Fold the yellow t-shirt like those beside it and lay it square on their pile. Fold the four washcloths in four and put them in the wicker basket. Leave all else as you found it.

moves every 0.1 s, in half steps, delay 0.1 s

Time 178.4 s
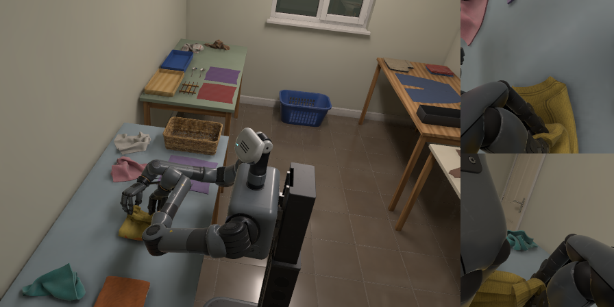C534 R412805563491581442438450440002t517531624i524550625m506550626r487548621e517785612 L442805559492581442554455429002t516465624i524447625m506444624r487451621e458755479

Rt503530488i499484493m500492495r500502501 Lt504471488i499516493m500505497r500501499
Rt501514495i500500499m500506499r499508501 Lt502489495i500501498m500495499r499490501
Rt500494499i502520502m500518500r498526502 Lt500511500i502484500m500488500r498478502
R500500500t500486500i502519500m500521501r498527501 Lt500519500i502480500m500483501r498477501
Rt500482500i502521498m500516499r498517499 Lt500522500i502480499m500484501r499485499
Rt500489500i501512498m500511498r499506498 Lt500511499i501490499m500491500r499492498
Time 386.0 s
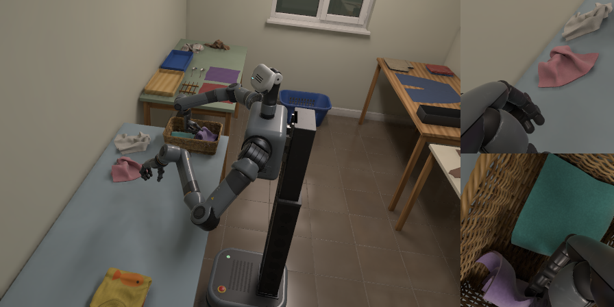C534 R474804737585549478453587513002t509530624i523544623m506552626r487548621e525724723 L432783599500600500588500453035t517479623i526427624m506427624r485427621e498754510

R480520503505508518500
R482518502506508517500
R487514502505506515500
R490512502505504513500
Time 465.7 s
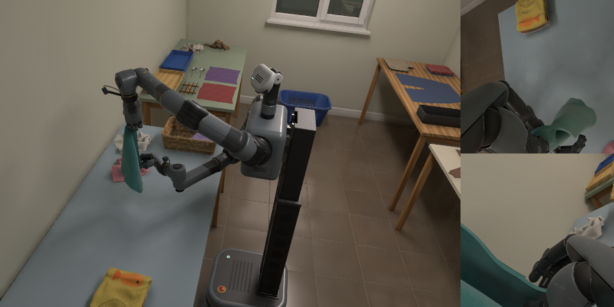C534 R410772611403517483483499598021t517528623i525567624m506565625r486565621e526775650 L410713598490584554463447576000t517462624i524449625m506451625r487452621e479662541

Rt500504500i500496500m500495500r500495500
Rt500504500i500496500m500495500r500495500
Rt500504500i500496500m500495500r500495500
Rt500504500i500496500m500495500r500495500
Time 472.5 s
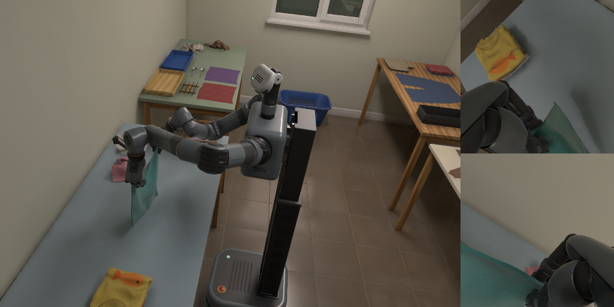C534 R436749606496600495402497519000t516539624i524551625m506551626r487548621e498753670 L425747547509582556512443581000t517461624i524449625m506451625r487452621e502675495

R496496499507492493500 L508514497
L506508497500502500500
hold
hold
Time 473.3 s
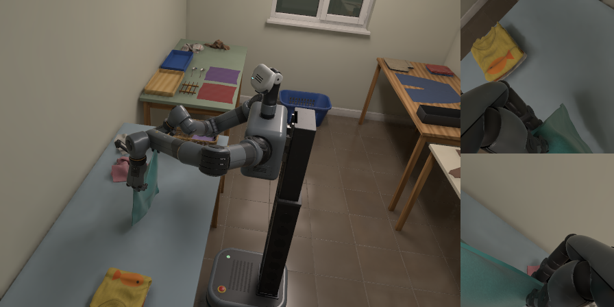C534 R435748606500600499401500515000t516539624i524552625m506551626r487548621e496750670 L427749547510582556514443581000t517461624i524449625m506451625r487452621e502675494

hold
hold
hold
hold
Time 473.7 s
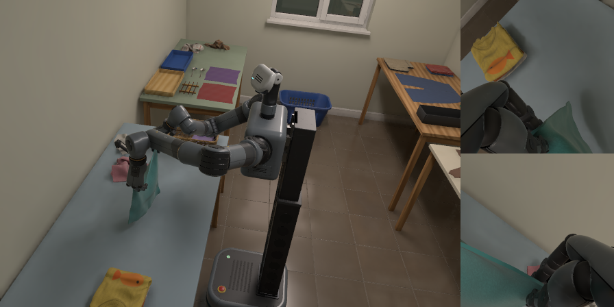C534 R435748606500600499401500515000t516539624i524552625m506551626r487548621e496750670 L427749546510582556514443581000t517461624i524449625m506451625r487452621e502675494

hold
hold
hold
hold
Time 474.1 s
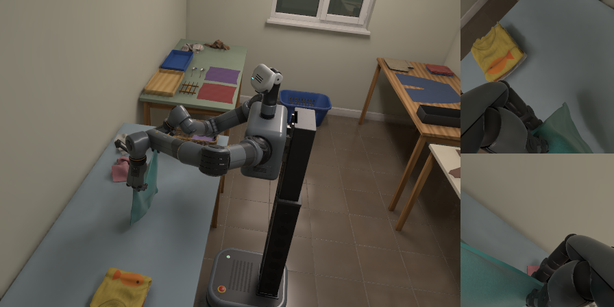C534 R435748606500600499401500515000t516539624i524552625m506551626r487548621e496750670 L427749546510582556514443581000t517461624i524449625m506451625r487452621e502675494

hold
hold
hold
hold
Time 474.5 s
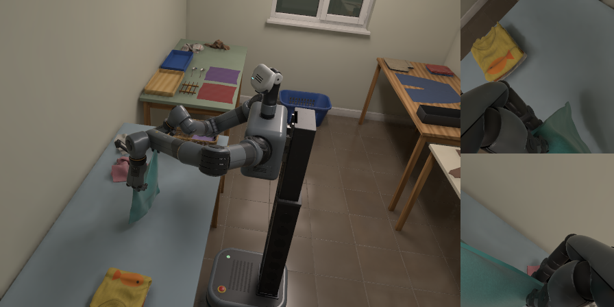C534 R435748606500600499401500515000t516539624i524552625m506551626r487548621e496750670 L427749547510582556514443581000t517461624i524449625m506451625r487452621e502675494

hold
hold
hold
hold
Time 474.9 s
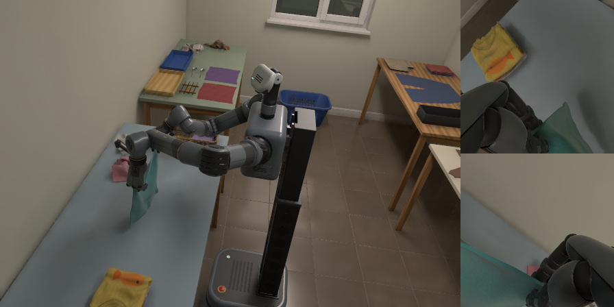C534 R435748606500600499401500515000t516539624i524552625m506551626r487548621e496750670 L427749546510582556514443581000t517461624i524449625m506451625r487452621e502675494

hold
hold
hold
hold
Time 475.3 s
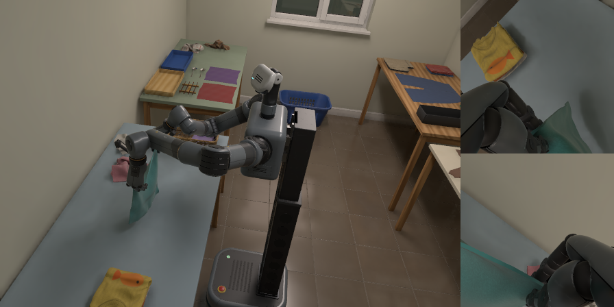C534 R435748606500600499401500515000t516539624i524552625m506551626r487548621e496750670 L427749546510582556514443581000t517461624i524449625m506451625r487452621e502675494

hold
hold
hold
hold
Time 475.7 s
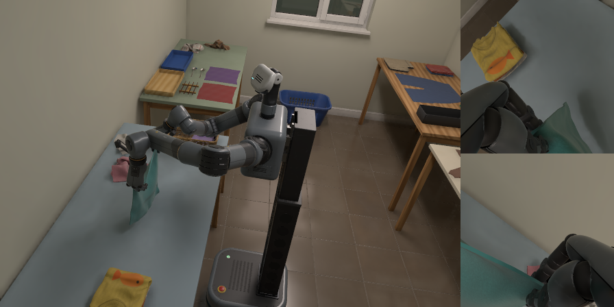C534 R435748606500600499401500515000t516539624i524552625m506551626r487548621e496750670 L427749546510582556514443581000t517461624i524449625m506451625r487452621e502675494

hold
hold
hold
hold
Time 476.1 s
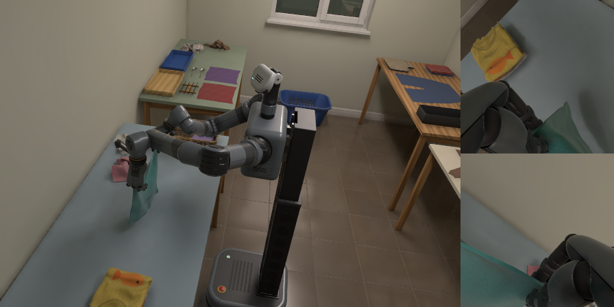C534 R435748606500600499401500515000t516539624i524552625m506551626r487548621e496750670 L427749546510582556514443581000t517461624i524449625m506451625r487452621e502675494

hold
hold
hold
R510504498e500498506 L510512498
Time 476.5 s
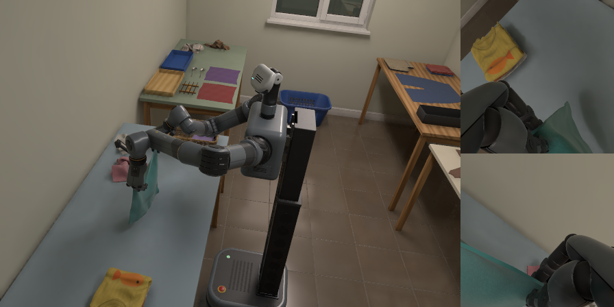C534 R435748606500600499401500515000t516539624i524552625m506551626r487548621e496750670 L427749546510582556514443581000t517461624i524449625m506451625r487452621e502675494

R517512497 L520524497
R518518498503500500500 L523532497
R517522497 L520536497
R510526498 L511542497e500506497
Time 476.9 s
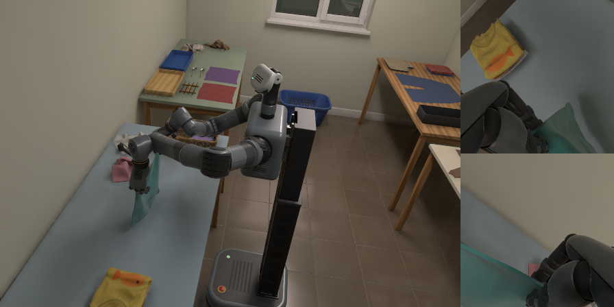C534 R438751606500600500401499515000t516539624i524552625m506551626r487548621e498752671 L430755546510582556514443581000t517461624i524449625m506451625r487452621e504677493

R500532500 L500544500501502501500e490502505
R482540505 L483546503
R465544508 L466546507
R454544508 L454542508
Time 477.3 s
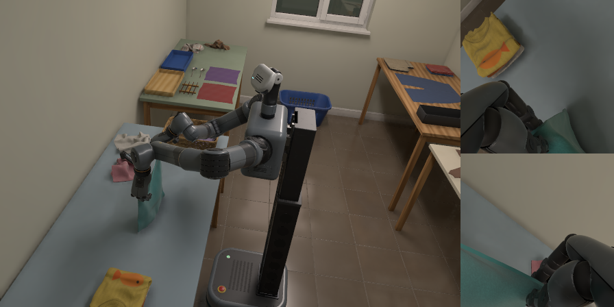C534 R437758606500600501401500515000t516539624i524552625m506551626r487548621e500754673 L429764546510582557515442580000t517461624i524449625m506451625r487452621e499678495

R447542510 L446540507
R442536511 L442536509
R439532512 L439532509
R439532509 L439532509e450518544
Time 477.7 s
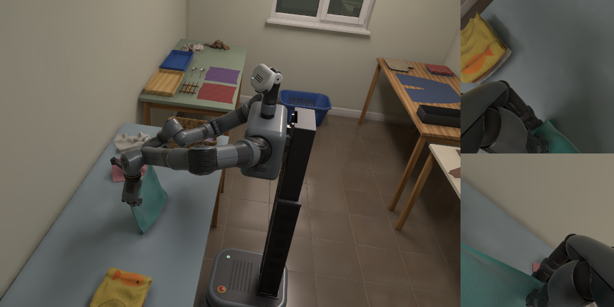C534 R425767608500600501401500515000t516539624i524552625m506551626r487548621e499752673 L417773548511582557515442580000t517461624i524449625m506451625r487452621e488681503

R441534510 L441536510e452524545
R444538510 L444540510e455530545
R445542509 L445544509
R448544509 L449544507
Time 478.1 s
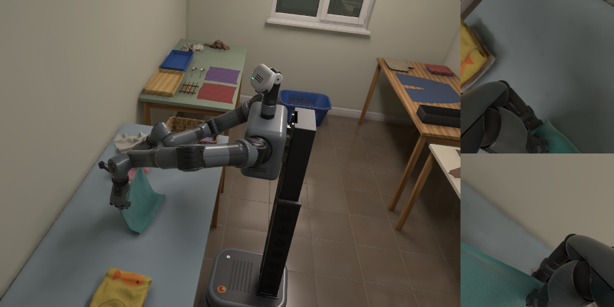C534 R412775610500600501401500515000t516539624i524552625m506551626r487548621e497750670 L404781550511582556515443580000t517461624i524449625m506451625r487452621e478688513

R452544507 L452546507
R455544507 L458546507
R461544507 L461544507
R466542507 L462542505
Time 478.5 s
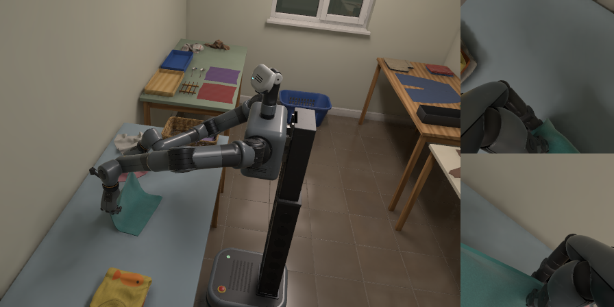C534 R402785611500600501401500515000t516539624i524552625m506551627r487548621e495749666 L394791551511582556515443580000t517461624i524449625m506451625r487452621e471698522

R468540505 L468540505
R470536505 L472538504
R476534505 L476536502500498500500
R480528503 L480530503
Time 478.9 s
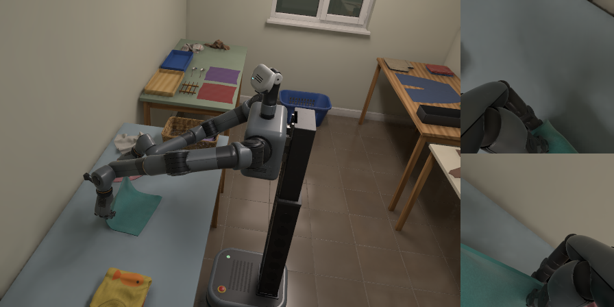C534 R395794612500600501401500515000t516539624i524552625m506551627r487548621e494748661 L387799552511582556515443581000t517461624i524449625m506451625r487452621e468709531

R484524502 L484524502
R492514500 L492514500
hold
L500498500
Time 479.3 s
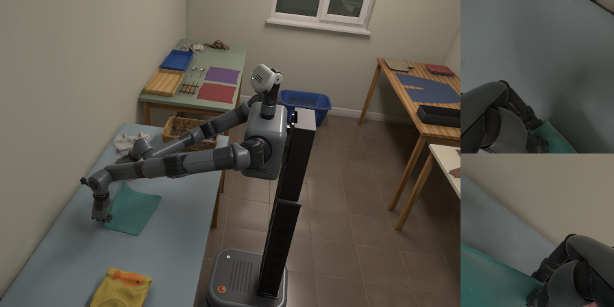C534 R392798612500600501401500514000t516539624i524552625m506551627r487548621e493747659 L384804552511582556514443581000t517461624i524449625m506451625r487452621e467714535

hold
hold
hold
hold
L499498499
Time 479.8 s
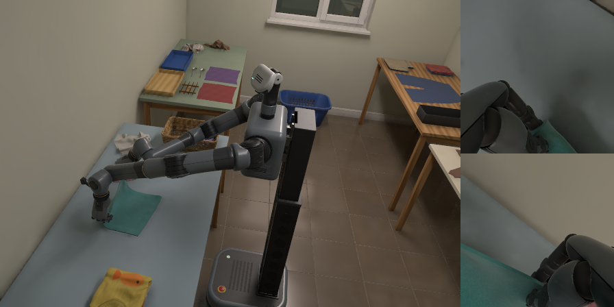C534 R392798612500600501401500515000t516539624i524552625m506551627r487548621e493747659 L384804553510582556514443581000t517461624i524449625m506451625r487452621e467714535

hold
L500500500
hold
hold
R511500500502500504500e505506515 L507496498
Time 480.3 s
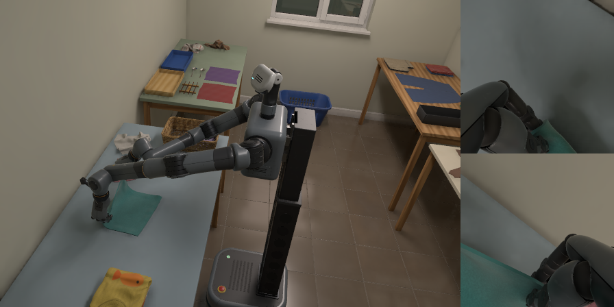C534 R392798612500600501401500515000t516539624i524552625m506551627r487548621e493747659 L384804552510582556514443581000t517461624i524449625m506451625r487452621e467714535

R523500497502502510500e514518529 L516492498501502501500
R532502495502502513500 L525490496e505466466
R538500495502502516500 L531490496500504500500
R542502493502502518500 L531490496
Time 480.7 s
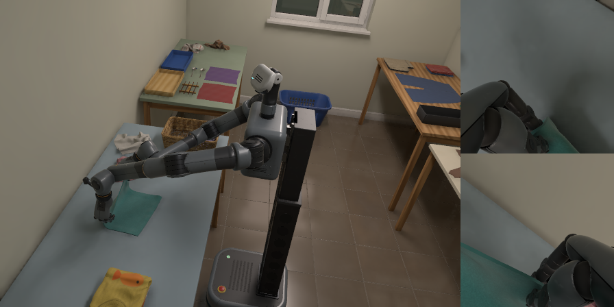C534 R398798611491600502402490516000t516539624i524552625m506551627r487548621e497752665 L389802552511582556516443580000t517461624i524449625m506451625r487452621e468707529

R545506493503504520500 L535496495500504500500
R546508492503504523500 L537498493503504500500
R549512492505502524500 L539502493507504498500
R552516491506502525500 L539506493508504497500
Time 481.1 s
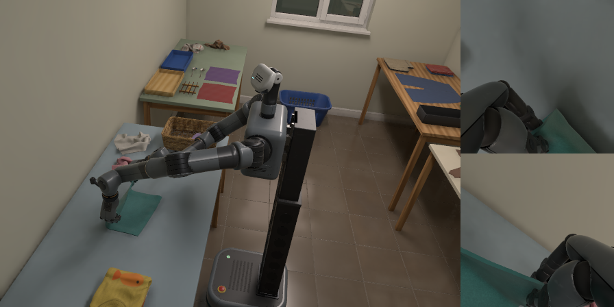C534 R407799610474597505405474518000t516539624i524552625m506552627r487548621e505759671 L397802551512581558518441579000t517461624i524449625m506451625r487452621e471702520

R552520491505504527500 L539512493511504497500e513488474
R551524493505504527500 L538518495511504497500e512496476
R549528494506502528500 L538518495511502497500
R548528493506502525500 L539520493511502497500
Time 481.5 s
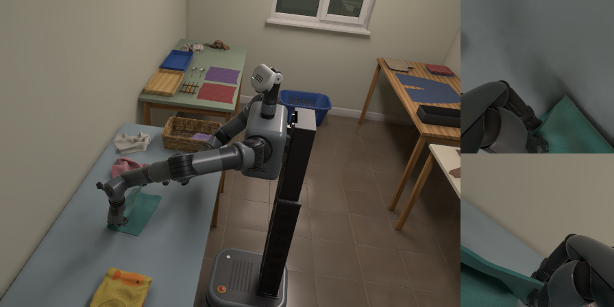C534 R418804609456589509413455519000t516539624i524552625m506551627r487548621e513765674 L405805550515576563519435573000t517461624i524449625m506451625r487452621e475701514

R546528492506502522500 L537522493511504497500
R544526492505502521500 L534522493508504497500
R539526493505502518500e514512500 L531522493508504497500
R537526496505504515500 L528522496508502497500
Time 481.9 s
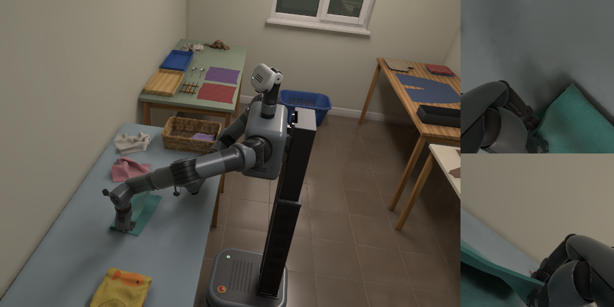C534 R427809607442581513421441518000t515539624i524552625m506551627r487548621e518769674 L413810549519571568519429568000t517461624i524449625m506451625r487452621e478703510

R530522498503504514500 L524522498507502498500
R525520496503502511500 L521520498507502498500
R521516498503502508500 L517516497
R513508498 L510508498
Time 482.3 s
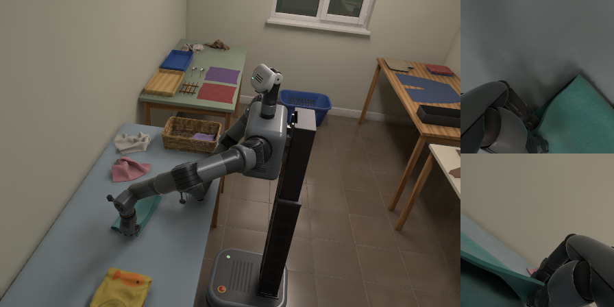C534 R432813607436575516427434519000t515539624i524551625m506551627r487548621e521771673 L417814548520567571519426564000t517461624i524449625m506451625r487452621e479705507

R504504498500500503500 L503502500501502499500
R500502500
L500500500500500500500
hold
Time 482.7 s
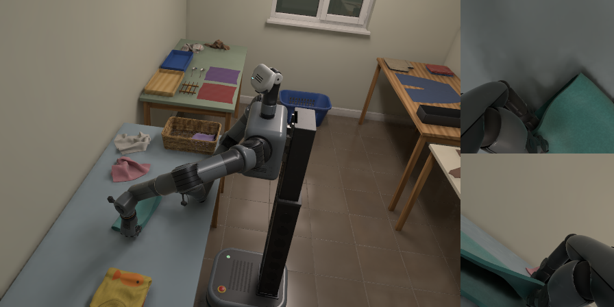C534 R433814607435574516428433519000t515539624i524551625m506551627r487548621e521771672 L418814548521567571519426564000t517461624i524449625m506451625r487452621e479705507

hold
Rm500487493 Lt504470486
Rt504522490i499491495m500494495r500505500 L500498497t503480491i499510496m500503497r500495500
R501496501t502502497i501507500m500508498r499510500 L498496496t501499498i500496499m500490500r499488500
R503496500t501487499i501510499m500515498r498518500 L498494496t500513500i501487500m500483500r498480500
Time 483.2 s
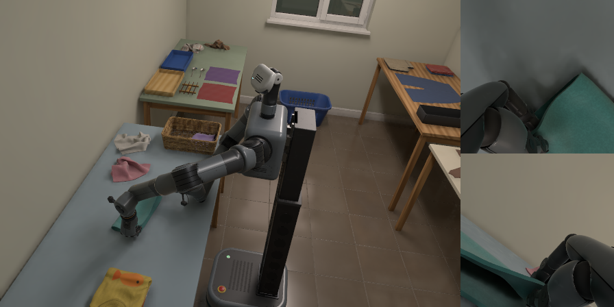C534 R433814607435574516428433519000t516540624i524553625m506552626r487550621e521771673 L418814548521567571519426564000t517460623i524447626m506449624r487450621e479705507

R506496500t501484500i501516500r499514500 L500494494t500516501i501485499m500486500
R507496498t500485501i501514500m500512500 L500494494t500515501i501486499m500489500r499492500
R513496498t500494500i501507500m500505500r500505500 L498494490t500506500i501494499m500495500r500497500
R517496497t500499500i500501500 L498496487t500501500i500499500
